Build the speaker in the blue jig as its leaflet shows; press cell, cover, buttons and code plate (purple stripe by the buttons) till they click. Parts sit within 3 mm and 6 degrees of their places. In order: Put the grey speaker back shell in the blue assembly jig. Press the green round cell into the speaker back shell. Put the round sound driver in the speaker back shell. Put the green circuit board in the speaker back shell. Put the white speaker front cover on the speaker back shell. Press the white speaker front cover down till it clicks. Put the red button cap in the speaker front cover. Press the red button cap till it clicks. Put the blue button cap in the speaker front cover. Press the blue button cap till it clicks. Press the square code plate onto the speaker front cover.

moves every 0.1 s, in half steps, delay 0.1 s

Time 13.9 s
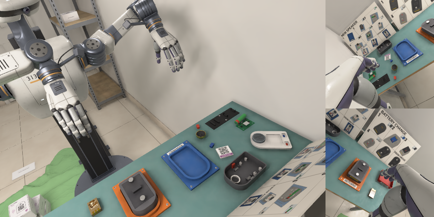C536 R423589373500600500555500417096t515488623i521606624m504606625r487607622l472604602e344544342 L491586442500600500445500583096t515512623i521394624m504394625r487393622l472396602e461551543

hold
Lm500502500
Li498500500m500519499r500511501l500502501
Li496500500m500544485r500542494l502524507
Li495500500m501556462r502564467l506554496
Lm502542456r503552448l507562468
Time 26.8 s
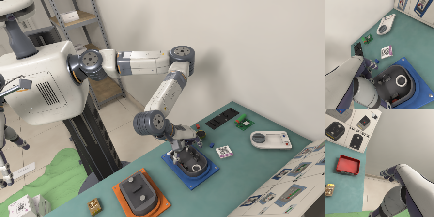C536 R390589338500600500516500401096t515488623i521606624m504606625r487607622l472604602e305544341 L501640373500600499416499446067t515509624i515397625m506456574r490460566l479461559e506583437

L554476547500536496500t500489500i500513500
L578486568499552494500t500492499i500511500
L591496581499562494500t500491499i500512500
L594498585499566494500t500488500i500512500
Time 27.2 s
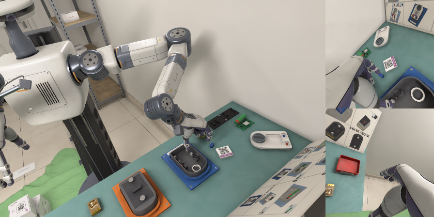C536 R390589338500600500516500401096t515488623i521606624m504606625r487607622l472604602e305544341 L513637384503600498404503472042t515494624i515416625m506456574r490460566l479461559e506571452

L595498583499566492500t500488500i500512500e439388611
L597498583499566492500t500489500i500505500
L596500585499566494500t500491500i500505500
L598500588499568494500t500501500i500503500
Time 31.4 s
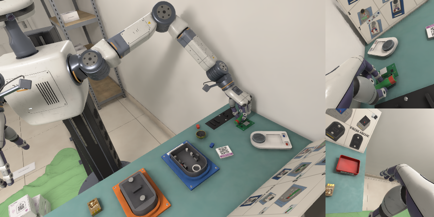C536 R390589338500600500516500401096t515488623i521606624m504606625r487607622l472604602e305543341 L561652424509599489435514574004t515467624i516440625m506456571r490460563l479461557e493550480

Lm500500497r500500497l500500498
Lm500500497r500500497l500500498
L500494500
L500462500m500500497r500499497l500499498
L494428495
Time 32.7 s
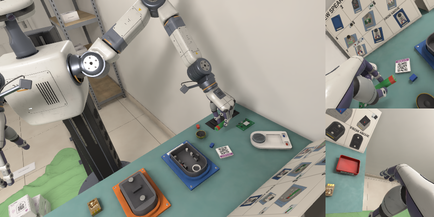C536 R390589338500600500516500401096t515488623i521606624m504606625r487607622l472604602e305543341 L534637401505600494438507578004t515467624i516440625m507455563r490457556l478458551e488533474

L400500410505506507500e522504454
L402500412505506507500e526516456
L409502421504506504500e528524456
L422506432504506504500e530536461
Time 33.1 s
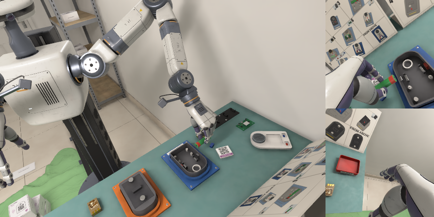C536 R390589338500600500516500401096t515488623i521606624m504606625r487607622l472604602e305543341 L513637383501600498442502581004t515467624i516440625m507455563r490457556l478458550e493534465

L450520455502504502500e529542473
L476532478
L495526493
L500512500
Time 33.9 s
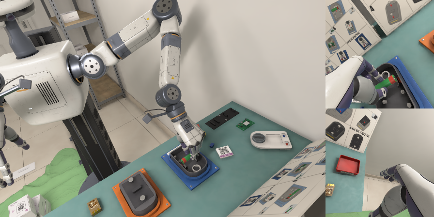C536 R390589338500600500516500401096t515488623i521606624m504606625r487607622l472604602e305543341 L502642373500600500444500583004t515467624i516440625m507455563r490457556l478458550e499543458

L500506500500502500500
L500508500
L500510500500502500500
L500512500
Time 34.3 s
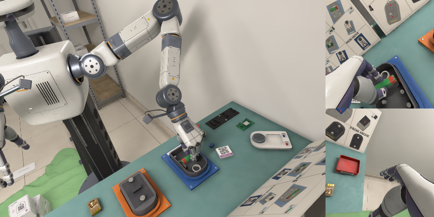C536 R390589338500600500516500401096t515488623i521606624m504606625r487607622l472604602e305543341 L502643373500600500445500583004t515467624i516440625m507455563r490457556l478458550e499544458

L500512500
L500510500
L500510500
L500508500
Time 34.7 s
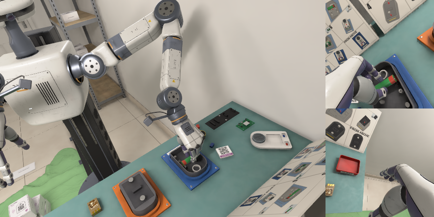C536 R390589338500600500516500401096t515488623i521606624m504606625r487607622l472604602e305543341 L502646373500600500445500584004t515467624i516440625m507455563r490457556l478458550e500546458

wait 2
L500502500t502489497i502511497
L500500500t500496499i500504499
Lt500501500i500499500
Lt500503500i500497500
L500500500t500504500i500496500
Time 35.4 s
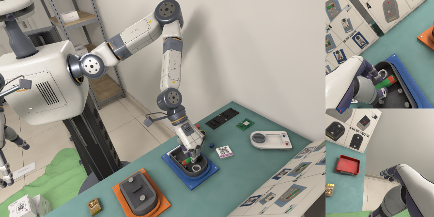C536 R390589338500600500516500401096t515488623i521606624m504606625r487607622l472604602e305543341 L502646373500600500445500584005t515468624i515439626m507455563r490457556l478458550e500547458

L500496500
L498484500t500501500m500500502r500501501l500501501
L496476498m500499504r500501502l501503503
L496482498t500501500m500500505r500502506l500501504
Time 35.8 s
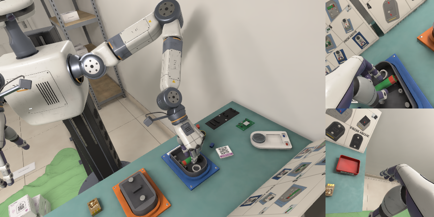C536 R390589338500600500516500401096t515488623i521606624m504606625r487607622l472604602e305543341 L502645373500600500445500584011t515471624i516435626m507455564r490457556l478458551e500546458

Lt500501500m500501507r500501504l501502504
Lr500503504l501501505
L502500500m499500502r500502504l501501504
Lm499500502l500500503
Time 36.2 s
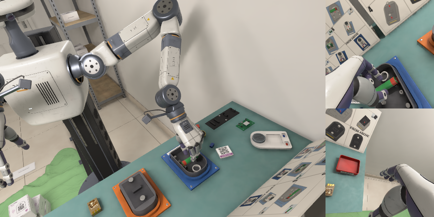C536 R390589338500600500516500401096t515488623i521606624m504606625r487607622l472604602e305543341 L501643372500600500445500584011t515472624i516435626m507456571r490459561l479461556e499544458

L500500500t500495500i500506500m500500503r500499504l500500502
hold
L500504500i500507499
L500504500t500496500i501505499
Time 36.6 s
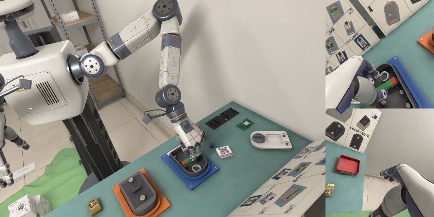C536 R390589338500600500516500401096t515488623i521606624m504606625r487607622l472604602e305543341 L501643372500600500445500584006t515469624i516439626m506456574r490460566l479461559e499544458

L500506500t500496500
L500508500t500496500i500502500
L500510500t500497499i500503499
L500512500t501491497i502509497m500500498r500500498l500499499
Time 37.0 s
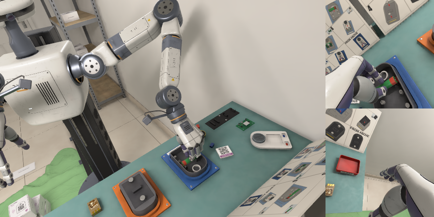C536 R390589338500600500516500401096t515488623i521606624m504606625r487607622l472604602e305543341 L501644372500600500445500584000t515464624i516444625m507456574r490460566l479461559e500545458

L500516500t500495498i501506498m500500497r500500497l500499498
L500520500502500500500
L500520500
hold
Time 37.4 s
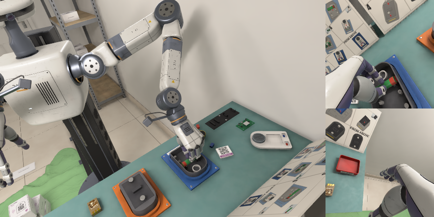C536 R390589338500600500516500401096t515488623i521606624m504606625r487607622l472604602e305543341 L501646372500600500445500584000t515463623i516445625m507456572r490460564l478460558e500547458

Lt501495499
hold
hold
L501480506500498500500t500497499i500502499
L505452513500492500500t500500499i500500501
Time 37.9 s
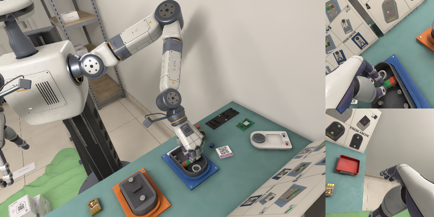C536 R390589338500600500516500401096t515488623i521606624m504606625r487607622l472604602e305543341 L501646372500600500445500584000t515463624i516446625m507456571r490460563l478460557e501548458

L518450540500472500500t499506500i499494500
L529470571500450500500t500519501i499481501m500500502r500500501l500500501
L538488588500438500500t500529501i499470500r500500502
L540496590500436500500t500525501i499473501l500500502
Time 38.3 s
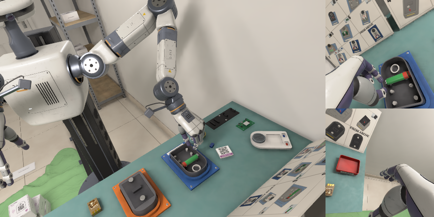C536 R390589338500600500516500401096t515488623i521606624m504606625r487607622l472604602e305544341 L505638382500600500427500568011t515472624i516436625m507456572r490460564l478460558e496539463

L540500588502436500500m500500501
L536504584502438500500t500506500r500500501
L531514571502448500500l501501501
L525524557500460500500
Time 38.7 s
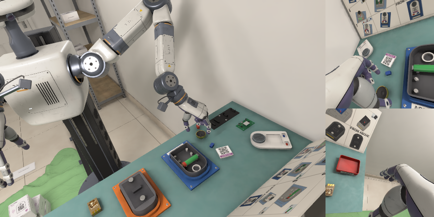C536 R390589338500600500516500401096t515488623i521606624m504606625r487607622l472604602e305543341 L513638400500600500405500530042t515492624i515414626m507456574r490460566l478460559e491535469

L515534532502476500500
L505538511
L500526500
L500510500500500500500
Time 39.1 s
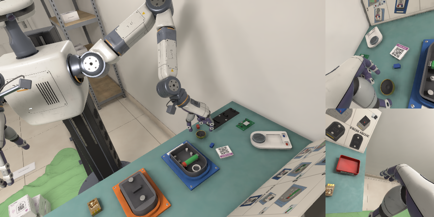C536 R390589338500600500516500401096t515488623i521606624m504606625r487607622l472604602e305543341 L516645406500600500401500516043t515493624i515414626m507456574r490460566l479461560e493538469

hold
hold
hold
L500516500t500495500i500504500
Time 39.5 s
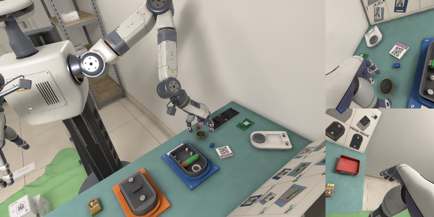C536 R390589338500600500516500401096t515488623i521606624m504606625r487607622l472604602e305543341 L516645406500600500401500516043t515493624i515414626m507456574r490460566l479461560e493538468

L498530500
L498526500t500495500i500504500
Lt500496500i500505500
Lt500497500
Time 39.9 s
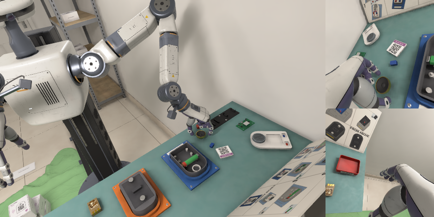C536 R390589338500600500516500401096t515488623i521606624m504606625r487607622l472604602e305543341 L516650406500600500401500516036t515488624i515418626m507456574r490460566l479461560e495541467

Lt500497500i500505500
Lt500497500i500505500
L502500500t500496500i500506500
Lt500496500i500506500
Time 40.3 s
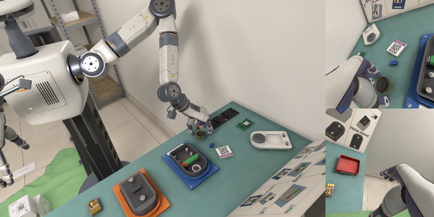C536 R390589338500600500516500401096t515488623i521606624m504606625r487607622l472604602e305543341 L515649406500600500401500516029t515484624i515424626m507456574r490460566l479461560e495541467

Lt500496500i500506500
Lt500496500i500506500
Lt500499500i500501500
Lt501496500i501506499r500500499l500500499
Lt501491498i502510497m500500497r500500497l500500498
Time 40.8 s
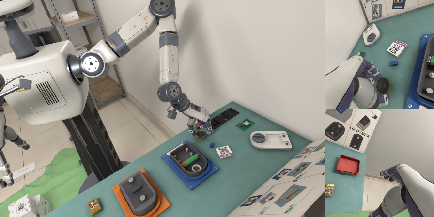C536 R390589338500600500516500401096t515488623i521606624m504606625r487607622l472604602e305543341 L516649406500600500401500516024t515482624i515429626m507456574r490460566l479461560e495541467

Lt501487498i502514497l501500497
Lm500500497r500500497
Lt501485497i501513497m500500497r500500497l501500497
L500480500m500500497
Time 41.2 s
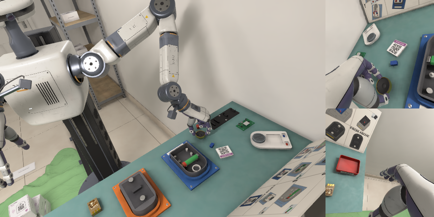C536 R390589338500600500516500401096t515488623i521606624m504606625r487607622l472604602e305543341 L516650406500600500401500516022t515481624i516431626m507456571r491460563l480461557e495541467

L500448500t501485497i501514496m500500497r500500497l500500497
L496428482500490498500m500500497r500500497
L487432449500474498500t501485497m500500497l500500498e508502483
L480456416500458500500m500500497r499499498l500499498e543556452
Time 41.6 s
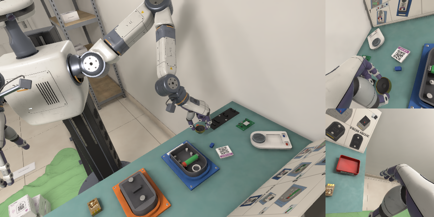C536 R390589338500600500516500401096t515488623i521606624m504606625r487607622l472604602e305543341 L515639403501600500401501511022t515480624i515431625m507456567r491460559l479461554e492537469

L478482395500446502500e568620422
L476498389500444502500m500499498r499499498e571666410
L478502397500446502500
L476506409500448500500r500499499l500499499
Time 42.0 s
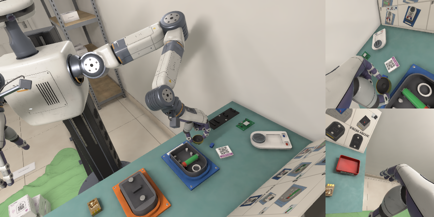C536 R390589337500600500516500401096t515488623i521606624m504606625r487607622l472604602e305544341 L511635382500600500403500475022t515480624i514431625m507455564r490460557l479460552e503557456

L480510432500460500500e505634410
L485516450500474500500e498554432
L491514463500482498500t500485497m500500499r500498499l500499499e499506446
L491516469500484498500e499498452
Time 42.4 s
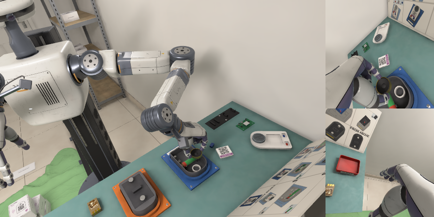C536 R390589338500600500516500401096t515488623i521606624m504606625r487607622l472604602e305543341 L507637370499600500412499452022t515480624i514431625m507455563r490459557l478459551e506584439

L496524478500488498500e497500464
L497534488
L498530498
L500514502
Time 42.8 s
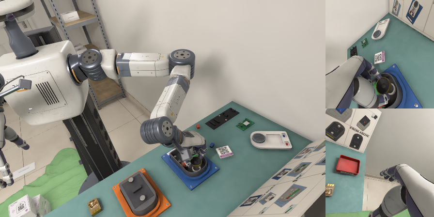C536 R390589338500600500516500401096t515488623i521606624m504606625r487607622l472604602e305543341 L506642366500600500416500446022t515480624i514431625m507455562r490457556l478458551e506584431

L502502502498500500500
hold
hold
hold
L500504500
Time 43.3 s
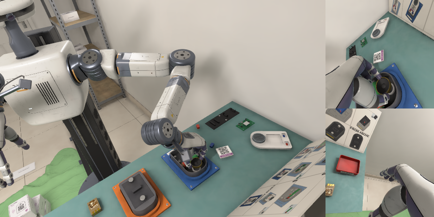C536 R390589338500600500516500401096t515488623i521606624m504606625r487607622l472604602e305543341 L506643366500600499416500446022t515480624i514431625m507455562r490457556l478458551e506585431

L498508500498500500500
L498510500
L500508500
L500508500
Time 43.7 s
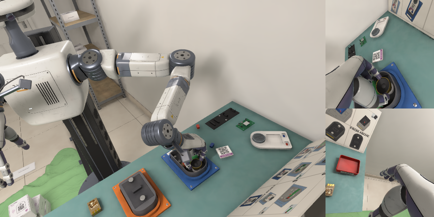C536 R390589338500600500516500401096t515488623i521606624m504606625r487607622l472604602e305543341 L506645366501600498416500446022t515480624i514431625m507455562r490457556l478458551e506585432

L500510500
L500510500
L500510500
hold
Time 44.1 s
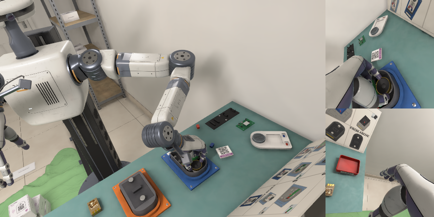C536 R390589338500600500516500401096t515488623i521606624m504606625r487607622l472604602e305543341 L506647366501600498416500446022t515480624i515431625m507455562r490457556l478458551e506585431

hold
L500498500t500487497i502513497
Lt500494499i501506499
Lt500501500i500499500
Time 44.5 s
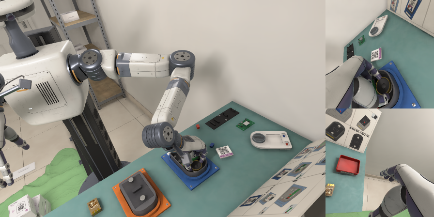C536 R390589338500600500516500401096t515488623i521606624m504606625r487607622l472604602e305543341 L506647366500600498416500446022t514481624i515431625m507455562r490457556l478458551e506586431

Lt500502500i500497500
L500496500t500504500i500496500
L500494500
L500488500
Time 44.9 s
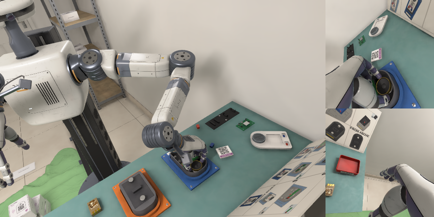C536 R390589338500600500516500401096t515488623i521606624m504606625r487607622l472604602e305543341 L506646366501600498416500446027t514484624i515428625m507455562r490457556l478458551e506585431

L504478502t501499500
L515464511i500497500m500501504r500501504l500501503
L530456527m500502507
L557468552t500499500m499501509r500502507l501502506
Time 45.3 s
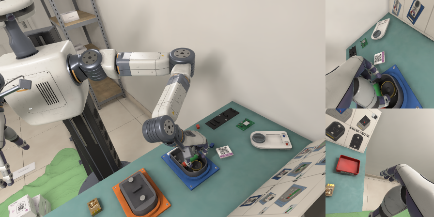C536 R390589338500600500516500401096t515488623i521606624m504606625r487607622l472604602e305543341 L508641367501600498416500446028t515484624i514425625m507456564r490458558l478459552e506584433

L582486572m499500507l501501503
L597498583502500500500m500500505r500500504l500500502
L597500583m500500503r500500502l500500502
L595500581r500500502
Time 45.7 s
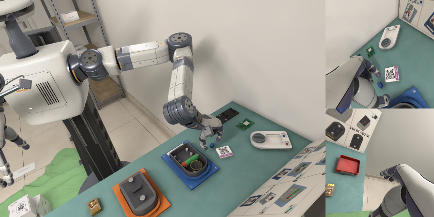C536 R390589338500600500516500401096t515488623i521606624m504606625r487607622l472604602e305543341 L525638382500600499416500446028t515483624i515424625m506457573r490459564l478460556e506574448

L597498581
L597500583r500500502l500500502e485466553
L596500585500498500500e483470549
L595500583
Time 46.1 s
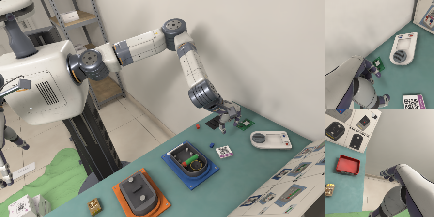C536 R390589338500600500516500401096t515488623i521606624m504606625r487607622l472604602e305543341 L545638399500600499416500446028t515483624i515424625m506457574r490459566l478460559e503565461

L593502581502500500500l501501501
L574518563
L554538545
L528548523
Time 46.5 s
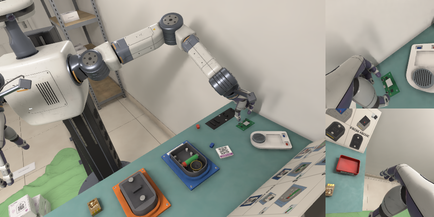C536 R390589338500600500516500401096t515488623i521606624m504606625r487607622l472604602e305544341 L562640414499600500416499446028t515483624i515424625m506457574r490459566l479461560e501560467

L509544507
L500528500
hold
hold
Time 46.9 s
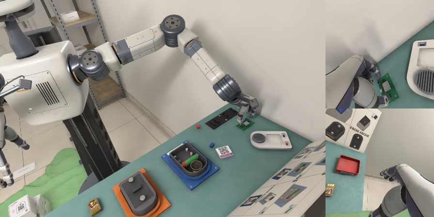C536 R390589338500600500516500401096t515488623i521606624m504606625r487607622l472604602e305544341 L564648416499600500416500446028t515483624i515424625m506457574r490459566l479461560e502562464

hold
hold
hold
L500516500t500495500i500505500
L502528500
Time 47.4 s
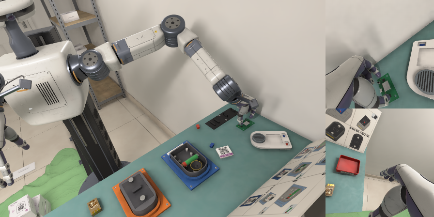C536 R390589338500600500516500401096t515488623i521606624m504606625r487607622l472604602e305544341 L564648416500600500416500446028t515483624i515424625m506457574r490459566l479461560e502562464

L502524500i500505500
Lt500496500i500505500
Li500505500
Lt500497500i500505500
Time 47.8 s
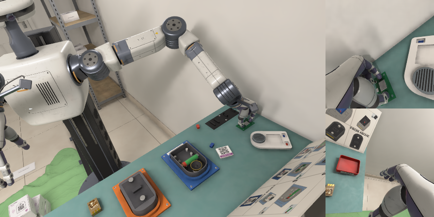C536 R390589338500600500516500401096t515488623i521606624m504606625r487607622l472604602e305544341 L564652416500600500416500446019t515478624i515430625m506457574r490459566l479461560e503563463

Lt500496500i500506500
Li500506500
Lt500496500i500506500
Lt500496500i501506500
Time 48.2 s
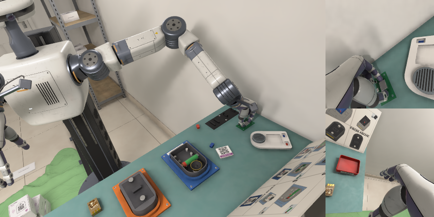C536 R390589338500600500516500401096t515488623i521606624m504606625r487607622l472604602e305544341 L564652416500600500416500446012t515474624i515436626m506457574r490459566l479461560e503563463

Lt500496500i501506500
Lt500498500i501504499
Lt500492498i501509497m500500498r500500498l500499498
Lt501486496i502513495m500500497r500500497l500500497
